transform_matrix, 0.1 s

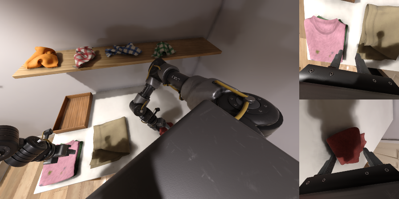R 261 -294 825, -48 -38 -79, -61 -50 61, 84. L 454 229 933, 12 -6 -99, -49 -87 0, 40. Base. Head -38 52. Camera 110 -46 1522, 48 -38 -79, -62 -79 0
right matrix: 0.630 -0.613 -0.477 0.261 -0.777 -0.500 -0.383 -0.294 -0.004 0.612 -0.791 0.825; gripper: 0.084
left matrix: 0.864 -0.488 0.122 0.454 -0.484 -0.873 -0.065 0.229 0.138 -0.003 -0.990 0.933; gripper: 0.040
base: 0.000 0.000 0.000
head: -0.664 0.907

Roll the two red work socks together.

right matrix: 0.630 -0.612 -0.479 0.260 -0.777 -0.501 -0.382 -0.294 -0.006 0.612 -0.791 0.822; gripper: 0.078
left matrix: 0.864 -0.488 0.122 0.454 -0.484 -0.873 -0.065 0.230 0.138 -0.003 -0.990 0.933
base: 0.000 0.000 -0.001
